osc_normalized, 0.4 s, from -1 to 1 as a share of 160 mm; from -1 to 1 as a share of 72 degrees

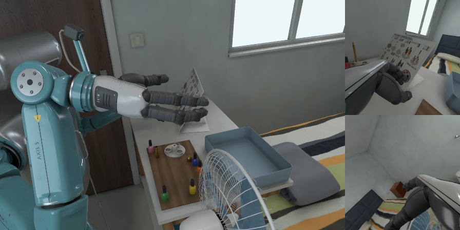R 520 -299 641, 86 48 -18, 48 -87 -6, 96, tips 15 -12 123, 21 106 124, 4 106 125. L 455 451 150, 75 -21 -63, -29 -96 -2, 28, tips 15 -25 124, 24 -68 125, 6 -69 125. Base. Camera 507 -663 805, 0 87 -50, 100 -3 -5

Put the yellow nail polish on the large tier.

[0.000, 0.000, 0.000, 0.000, 0.000, 0.000, -1.00, 0.000, 0.000, 0.000, 0.000, 0.000, 0.000, 0.000, 0.000, 0.000, 0.163, -0.562, -0.053, -0.008, -0.004, -0.124, 0.41, 0.000, 0.000, 0.000, 0.000, 0.000, 0.000, 0.000, 0.000, 0.000, 0.000, 0.000, 0.000]
